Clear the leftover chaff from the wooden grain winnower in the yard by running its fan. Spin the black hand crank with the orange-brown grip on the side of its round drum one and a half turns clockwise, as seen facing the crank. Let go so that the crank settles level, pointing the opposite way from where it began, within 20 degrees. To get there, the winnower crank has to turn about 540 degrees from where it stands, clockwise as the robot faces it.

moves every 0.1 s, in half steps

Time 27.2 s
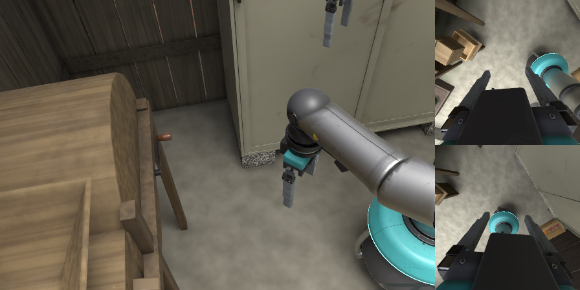C552 R554666454500600499560501580080e613606488 L523686360500600500559500581080e561613306

hold
R500502500 L500502500
R500510500e500510500 L500510500e500510500
R500520500e500520500 L500518500e500520500
R500528500e500528500 L500528500e500528500
R500534500e500534500 L500536500e500534500
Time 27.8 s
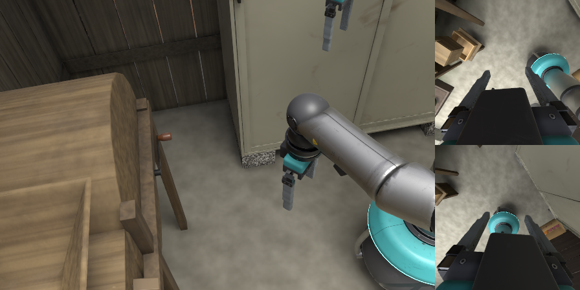C552 R554670454500600499560501580080e613610488 L523690360500600500559500581080e561617306

R500542500e500542500 L500544500e500542500
R500550500e500546500 L500550500e501548501
R500552500e501546499 L500550500e501548501
R500546500e500542500 L500544500e501542501
R500540500e500540500 L500540500e500540500
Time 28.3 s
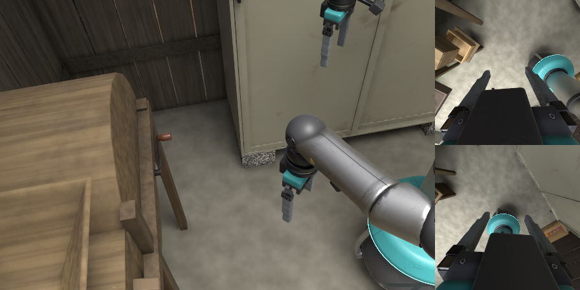C552 R554682454500600499559501580080e613622488 L523703360501600500559500581080e561629307

R500538500e500540500 L500540500e500540500
R500538500e500540500 L499538501e500538500
R500536500e500538500 L499536501e500538500
R500536500e500536500 L500536500e500538500
R500536500e500536500 L500536500e500536500
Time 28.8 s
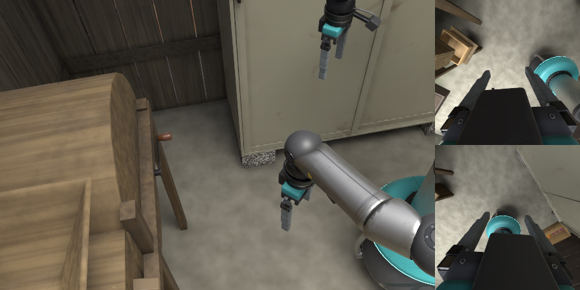C552 R554693454500600499560501580080e613633488 L523713360500600500559500581080e561640307

R500538500e500536500 L500536500e500536500
R500538500e500538500 L500538500e500536500
R500536500e500538500 L500538500e500538500
R500536500e500538500 L500536500e500538500
R500536500e500536500 L500536500e500536500
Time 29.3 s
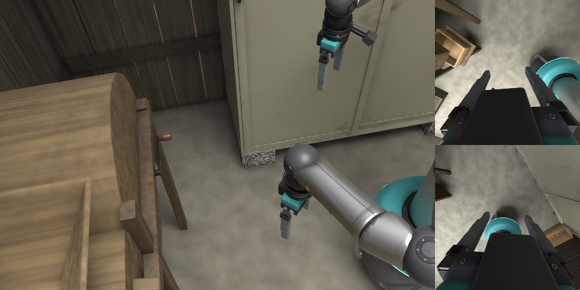C552 R554703454500600499560501580080e613643488 L523724360500600500559500581080e561650307

R500536500e500536500 L500536500e500536500
R500536500e500536500 L500536500e500536500
R500536500e500536500 L500536500e499536499
R500538500e500538500 L500538500e499538499
R500542500e500540500 L500540500e500542500
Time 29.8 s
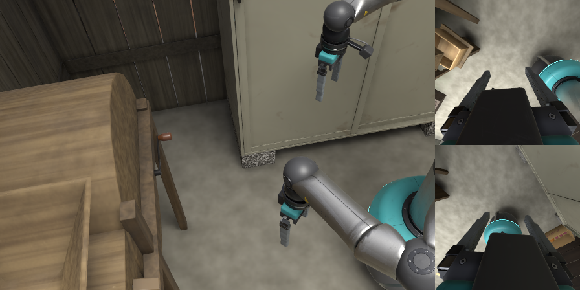C552 R554713454500600499560501580080e613653488 L523734360500600500559500581080e561660307

R500540500e500540500 L500540500e500540500
R500538500e500540500 L500540500e500538500
R500540500e500540500 L500540500e500540500
R500542500e500540500 L500540500e500542500
R500540500e500540500 L500540500e500540500
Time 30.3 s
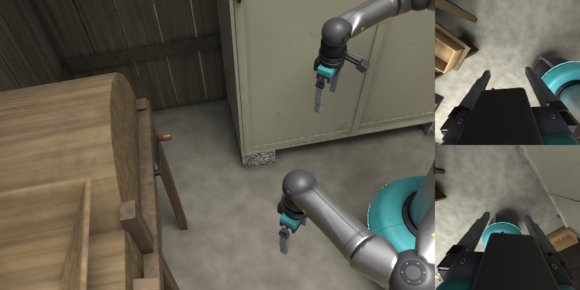C552 R554724454500600499559501580080e613664488 L523745360500600500559500581080e561671307

R500534500e500538500 L500534500e499536499
R500526500e499534501 L500526500e497532497
R500516500e499522501 L500518500
R500508500
hold
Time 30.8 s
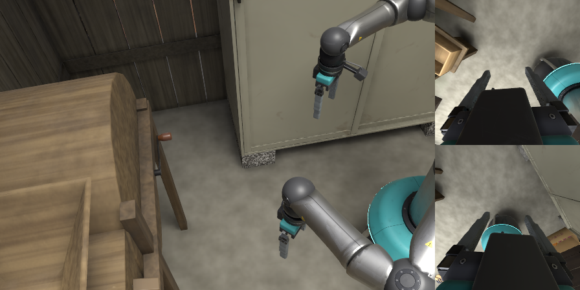C552 R554730454500600499560501580080e613671488 L523751360500600500559500581080e561678306

hold
hold
hold
L484490516501494507500
L465478533504488516493
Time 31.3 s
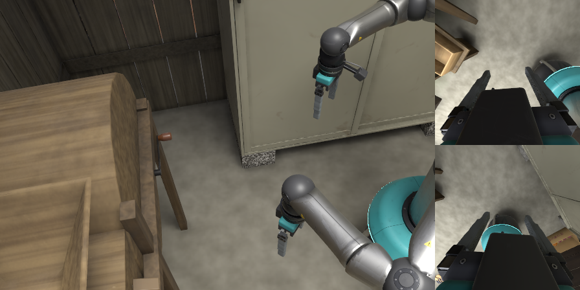C552 R554731454500600499560501580080e613671488 L520749363497600501557501582080e560678307

L448464549506484520500
L438454559506480523489
L432448565506478525500
L432448565506480525496
L432448565507480524500
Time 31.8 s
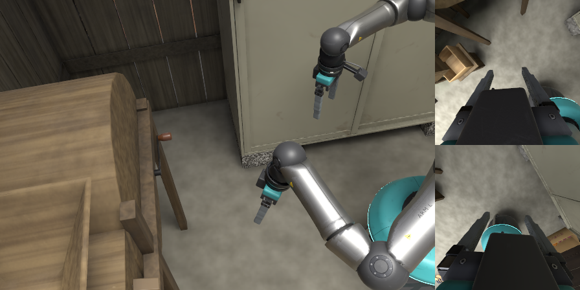C552 R554731454500600500560501580080e613671488 L503736379475597503540508592065e554687318

L434446564507480524496
L435446565506480525500
L435446565506480525495
L434446564507480524500
L432446562507480524496
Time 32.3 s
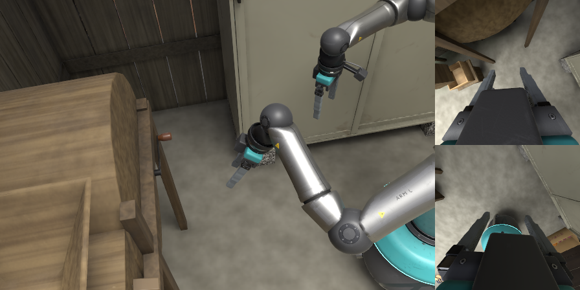C552 R554731454500600500560501580080e613671488 L484721397453588502519508598052e545691338

L431446564506480525500
L431448564506480525495
L428450561507480527500
L426454559507480527496
L421460557506480525500
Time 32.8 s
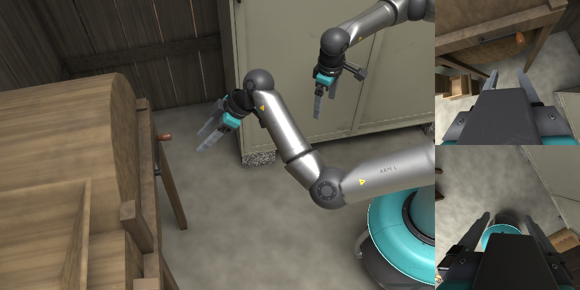C552 R554731454500600500560501580080e613671488 L465708414434575495498505600043e538687361

L418466554506480525500
L428478541506482523500
L445490527506486520500
L469498514
L490502504501498504497
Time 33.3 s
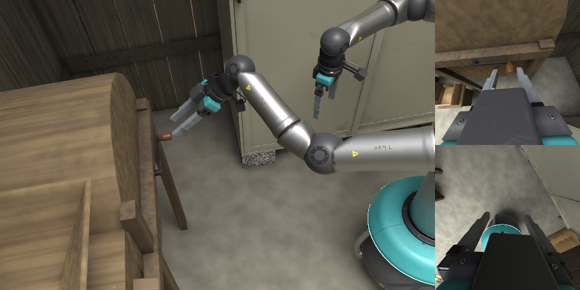C552 R554731454500600499560501580080e613671488 L451703422424564488485500599041e537680378

hold
L500504500
hold
hold
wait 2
L480528500500500500497
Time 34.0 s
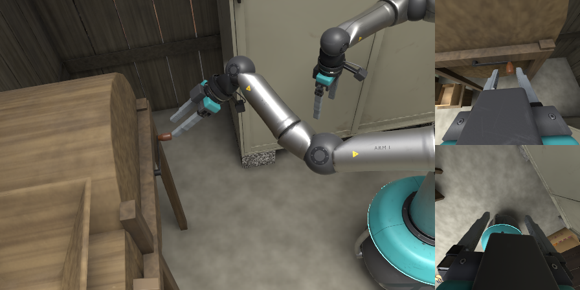C552 R554731454500600499560501580080e613671488 L451703422424564488485500599040e537681378

L460554503
L462554501500500500497
L473536499
L483522497501500501497
L492514500
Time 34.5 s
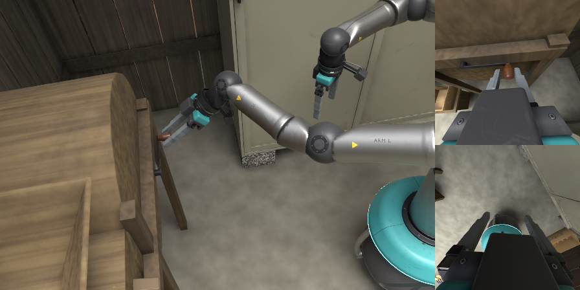C552 R554731454500600499560501580080e613671488 L443715422424564488485500599031e538678384

L497506500500500500497
hold
hold
L499498499500500500497
hold
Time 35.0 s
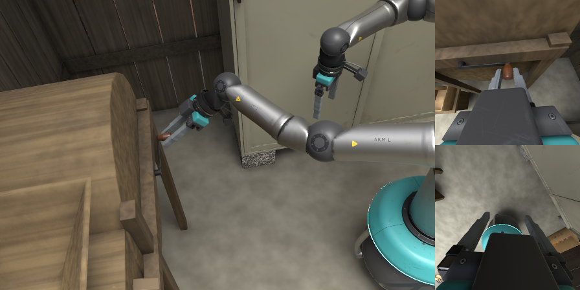C552 R554731454500600499560501580080e613671488 L442715422424564488485500599025e538678384

L500500500500500500497
hold
L500500497500500500497
hold
hold
hold
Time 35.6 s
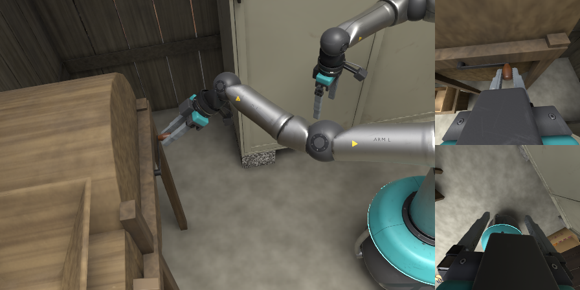C552 R554731454500600499560501580080e613671488 L442715423424564489486500599022e538678384

L499516499
L499534499
L500556492
L501568482
L504580462
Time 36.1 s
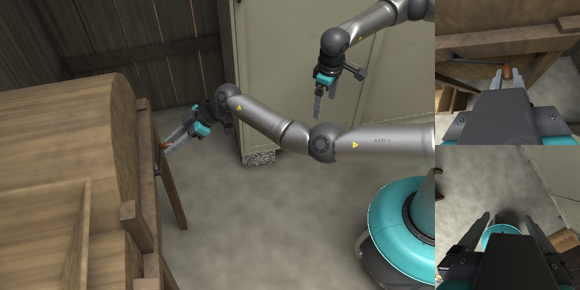C552 R554731454500600499560501580080e613671488 L442726421424564489486500599022e540681385

L508580443
L511570421e504548422
L513554408
L514530398
L514512395
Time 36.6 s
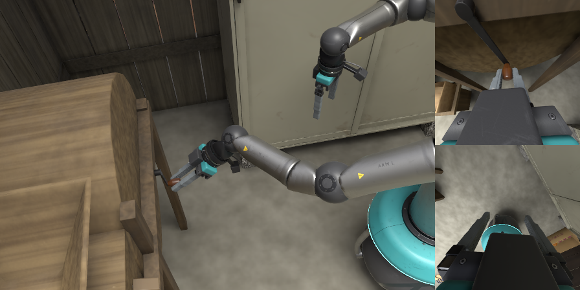C552 R554731454500600499560501580080e613671488 L445742403424564489486500599022e542693364

L516490394
L514470398
L513452408
L511436418
L510420434
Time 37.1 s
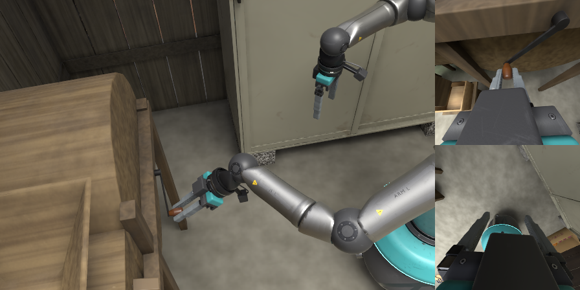C552 R554731454500600499560501580080e613671488 L449734375424564489486500599022e546691337

L507410448e499450439
L504402467
L501396484
L499396507
L496398524
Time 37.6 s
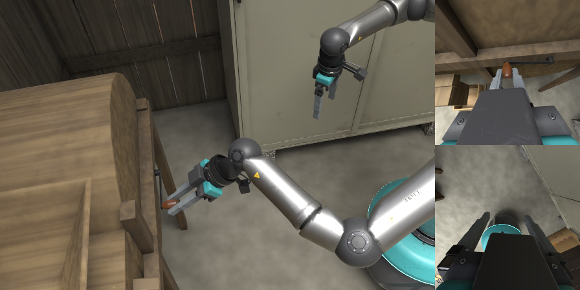C552 R554731454500600499560501580080e613671488 L450709369425565489486500599022e543681329

L492406545
L489416565
L486434585
L484454598
L484478609
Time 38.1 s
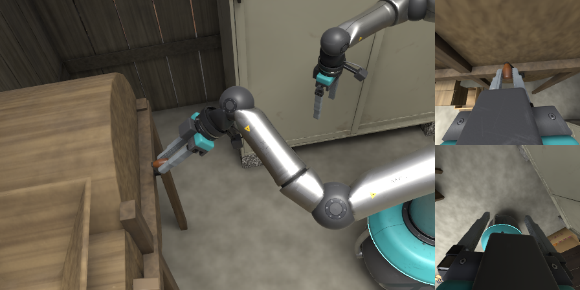C552 R554731454500600500560501580080e613671488 L448690383424564488484500599022e535676347

L483496613
L484518609
L484536600
L486556591
L487570578
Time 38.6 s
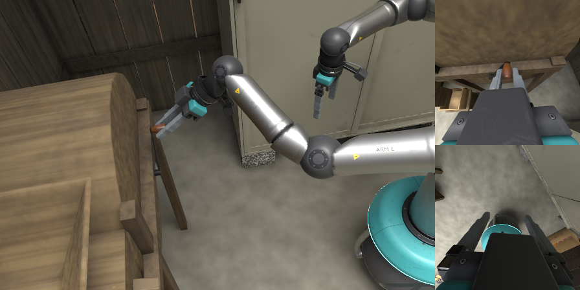C552 R554731454500600500560501580080e613671488 L443695413424564488485501599022e534674373

L490582561
L494590542
L497598523
L500602503
L504600479
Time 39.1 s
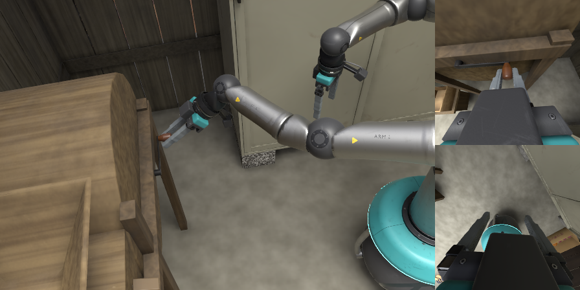C552 R554731454500600499560501580080e613671488 L442717422424564488485501599022e539678385

L507596459
L510584434e503548438
L511568415500498500497e501546414
L513548397e504544397
L513526394500498500500
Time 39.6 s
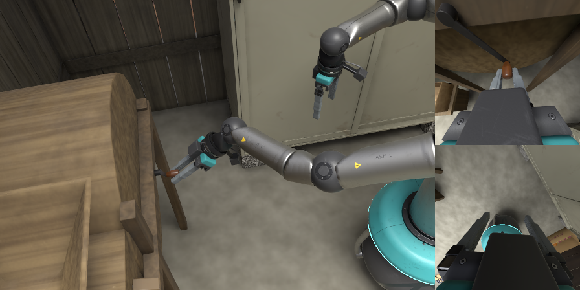C552 R554731454500600499559501580080e613671488 L444741409424564489486500599021e541691369

L513504388
L513484388
L511464395
L511446404
L510428417
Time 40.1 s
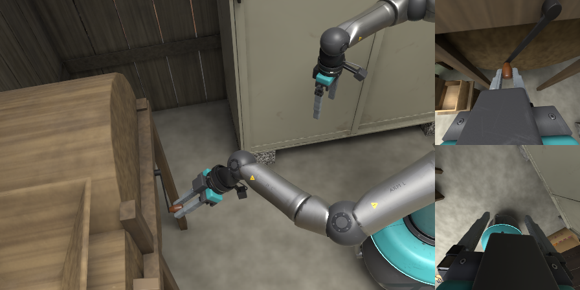C552 R554731454500600499560501580080e613671488 L448739381425565489486500599022e544691340

L508418432
L506416452499500501500
L503420469e496456462
L500436483
L500452492
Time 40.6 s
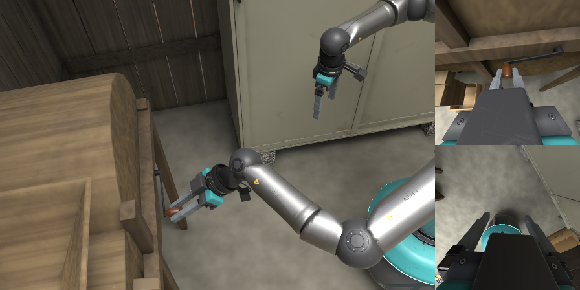C552 R554731454500600499560501580080e613671488 L450719368425565489486500599022e544681327

L499472496
hold
hold
hold
L499494496500500500515
hold
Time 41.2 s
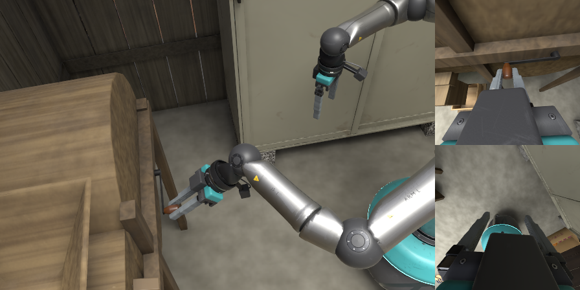C552 R554731454500600499560501580080e613671488 L450716368425565489486500599024e544680327

hold
hold
L508500503499500501514
L523500503
L542500506500500500520
